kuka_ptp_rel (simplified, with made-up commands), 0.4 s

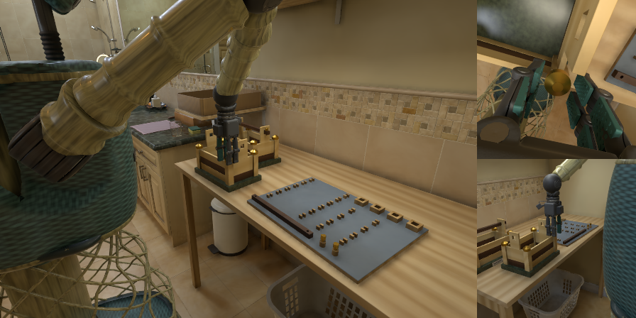R joints 128 20 57 126 -66 -57 67, 515 43 136, -1 0 -100, 36 -93 0, 42. Torso joints 573. Base. Camera 283 -859 491, 27 89 -36, 95 -30 -3

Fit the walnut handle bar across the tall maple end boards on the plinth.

PTP_REL {A1 2.65, A2 2.89, A3 3.18, A4 -0.95, A5 4.59, A6 -4.72, A7 -4.34}
SET_torso({t1 1.5})
